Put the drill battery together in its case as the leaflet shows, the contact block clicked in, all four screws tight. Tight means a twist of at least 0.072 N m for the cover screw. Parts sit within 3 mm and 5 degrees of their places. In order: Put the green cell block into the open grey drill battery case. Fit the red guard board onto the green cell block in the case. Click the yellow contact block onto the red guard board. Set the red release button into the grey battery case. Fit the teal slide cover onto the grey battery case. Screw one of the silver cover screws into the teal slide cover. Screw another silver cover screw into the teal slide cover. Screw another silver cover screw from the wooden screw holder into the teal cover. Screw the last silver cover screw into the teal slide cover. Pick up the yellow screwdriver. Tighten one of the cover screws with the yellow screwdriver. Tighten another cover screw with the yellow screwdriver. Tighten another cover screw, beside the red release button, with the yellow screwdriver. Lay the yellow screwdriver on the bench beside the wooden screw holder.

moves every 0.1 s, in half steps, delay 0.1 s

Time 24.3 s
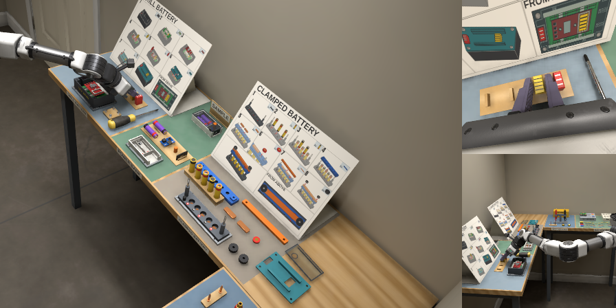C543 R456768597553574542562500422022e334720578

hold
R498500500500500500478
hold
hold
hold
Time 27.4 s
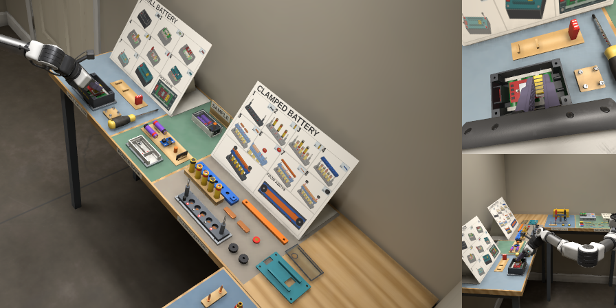C543 R424760591551574544564501423015e304716580

hold
hold
R500516500497500503500
R500522500
R500530500495500505500
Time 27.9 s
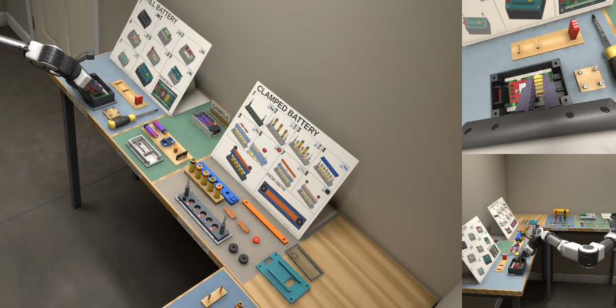C543 R424760591552574544564501423015e304716580

R500536500
R500540500494498508500
R500544500
hold
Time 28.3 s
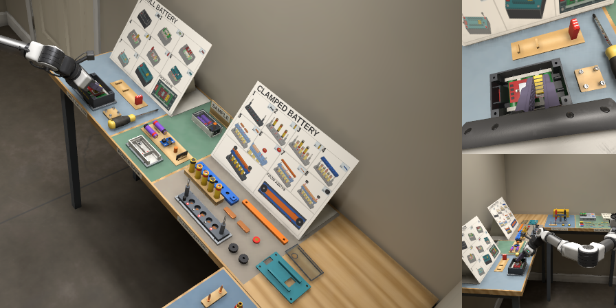C543 R424760591551574544564502423015e304716580

R500542500
R500534500493500506500
R500524500495500503500
R500516500497500503500
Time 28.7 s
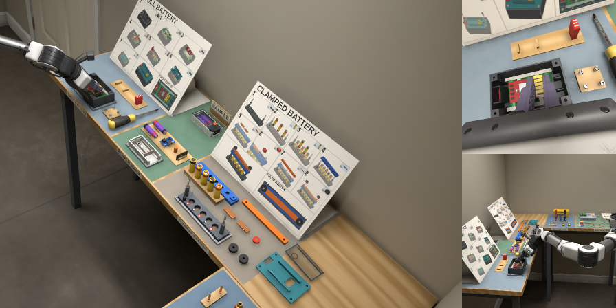C543 R424760591551574544564501423015e304716580

R500506500499500502500
R500498500498500500500
R500492500
R500490500
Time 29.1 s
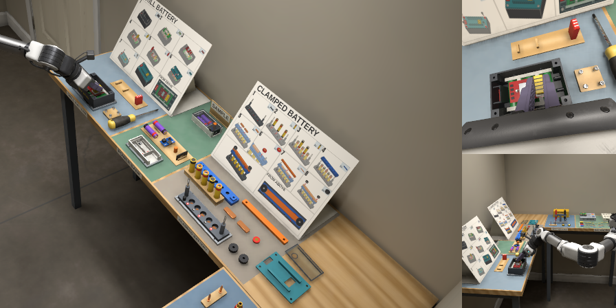C543 R424760591551574543564501423015e304716580

hold
hold
hold
R500506500
R500510500500500500510
